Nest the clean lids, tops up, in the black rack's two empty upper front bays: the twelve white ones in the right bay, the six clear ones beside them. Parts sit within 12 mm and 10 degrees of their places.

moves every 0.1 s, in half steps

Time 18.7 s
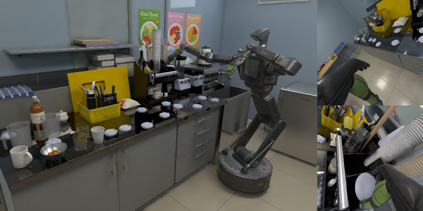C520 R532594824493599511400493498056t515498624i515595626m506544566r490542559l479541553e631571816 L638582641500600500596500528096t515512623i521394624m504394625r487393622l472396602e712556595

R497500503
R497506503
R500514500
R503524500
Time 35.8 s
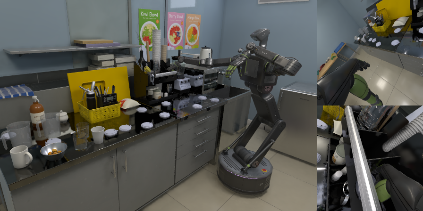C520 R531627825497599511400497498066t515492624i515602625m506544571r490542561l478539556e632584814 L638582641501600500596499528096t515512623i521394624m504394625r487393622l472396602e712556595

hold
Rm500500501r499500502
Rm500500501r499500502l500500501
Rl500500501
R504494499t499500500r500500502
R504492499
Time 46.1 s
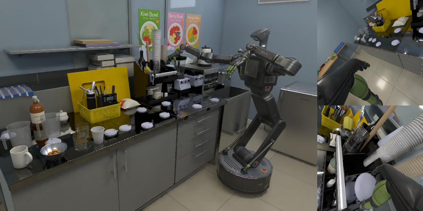C520 R532593824492599511400492497057t515497624i515594625m506544566r490542559l478541553e631571815 L638582641501600500596499528096t515512623i521394624m504394625r487393622l472396602e712556595

R504498499
hold
hold
R503502497
R500508497501500499500
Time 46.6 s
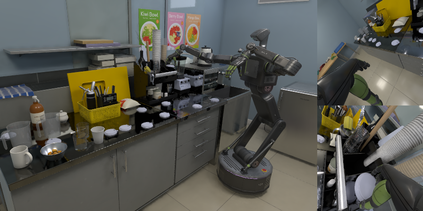C520 R532594824492599511400493497057t515497624i515594625m506544566r490542559l478541553e631571815 L638582641501600500596499528096t515512623i521394624m504394625r487393622l472396602e712556595

R500518497
R500526497
R501536499
R503542500
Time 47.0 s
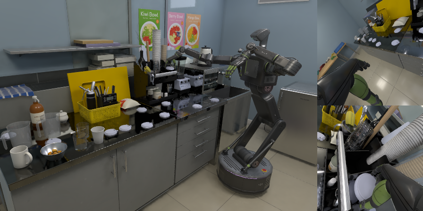C520 R531601824493599511400493497057t515497624i515594625m506544566r490542559l478541553e631574815 L638582641501600500596499528096t515512623i521394624m504394625r487393622l472396602e712556595

R503554500499500499500
R503566500t499505501i501495501
R501572499499500499500
R503572500499502499500
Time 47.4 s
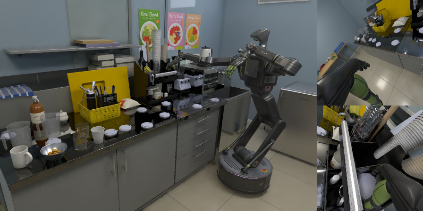C520 R531616824495599510400495497057t514497624i515594625m506544566r490542559l478541553e632581815 L638582641500600500596499528096t515512623i521394624m504394625r487393622l472396602e712556595

R503562500499500499500
R503544500499500499500
R503522497
hold
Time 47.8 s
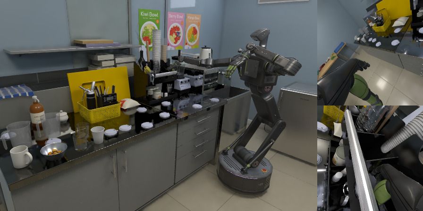C520 R531625824496599509400496498057t514497624i515594625m506544566r490542559l478541553e632585815 L638582641501600500596499528096t515512623i521394624m504394625r487393622l472396602e712556595

hold
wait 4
Rt501505501
hold
hold
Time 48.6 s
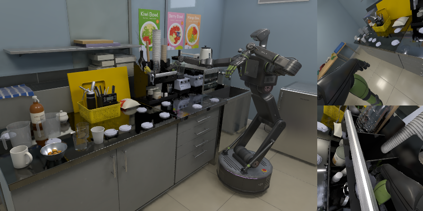C520 R531625824496599510400496498057t514497625i515594626m506544566r490542559l478541553e632585815 L638582641501600500596499528096t515512623i521394624m504394625r487393622l472396602e712556595

Rt501503501i500497501
R504494499t500501500i500499500
Rt499498500i500501500
Rt499496500i500504500
Rt500496499i500505500
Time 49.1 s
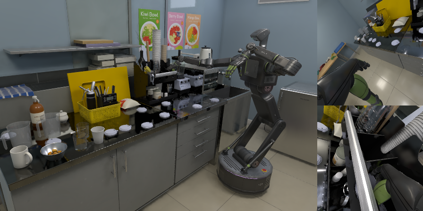C520 R531625824496599510400496498061t514494625i515597626m506544566r490542559l478541553e632585815 L638582641501600500596499528096t515512623i521394624m504394625r487393622l472396602e712556595

Rt500498500i500505500m500500502r500500502l500500502
Rt501499500m500500505r500498503
Rm500500506r500498503
Rr500499503l500500502
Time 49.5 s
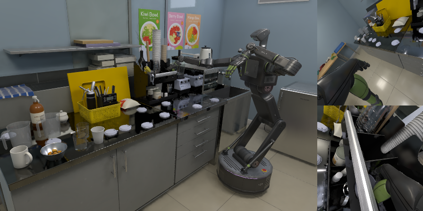C520 R531625824496599510400496498065t515492624i515600626m506544571r490540562l478541555e632585815 L638582641501600500596499528096t515512623i521394624m504394625r487393622l472396602e712556595

R503494500
R503488500m500500502r500500502
R503474497r500500502l500500501
R503454497
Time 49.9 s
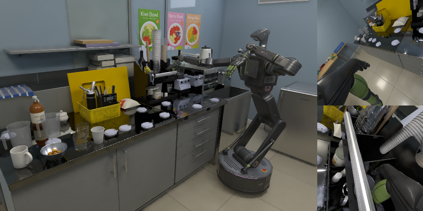C520 R531623824496599509400496498065t515492624i515600626m506544574r490540565l478541557e632584815 L638582641501600500596499528096t515512623i521394624m504394625r487393622l472396602e712556595

R504424499l501498502e493458498
R506402497r500500501l501498502
R509390495l500499501
R513402488l500500501
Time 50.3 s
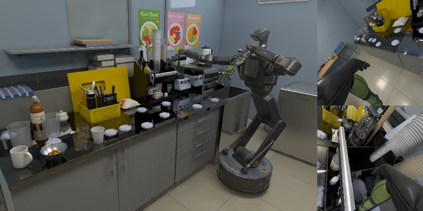C520 R531604824495599509400496498065t515492624i515599626m506544574r490540566l479539559e631574814 L638582641500600500596499528096t515512623i521394624m504394625r487393622l472396602e712556595

R525438479500498506500
R536472468500498511500
R542488466500498511500
R546492459498498513500
